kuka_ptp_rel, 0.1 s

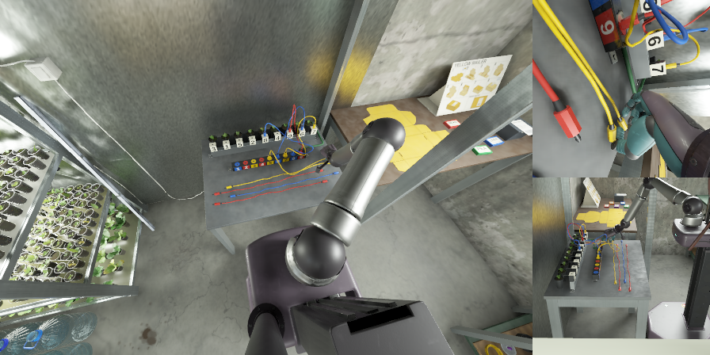R joints 47 75 14 81 -18 -21 -54, 581 -367 -1, 13 -53 -84, 97 23 1, 12, tips 17 28 106, 17 66 107, 6 44 74, -10 40 66, -21 39 60. Torso joints 742. Base. Head -12 58. Camera 9 137 854, 52 -11 -85, -21 -98 0

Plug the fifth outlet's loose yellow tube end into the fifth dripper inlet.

GRIP(5.6)
SET_thumb({thumb_x 0.0, thumb_y 2.5, thumb_z 0.0})
SET_index({index_x 0.6, index_y -2.0, index_z 0.3})
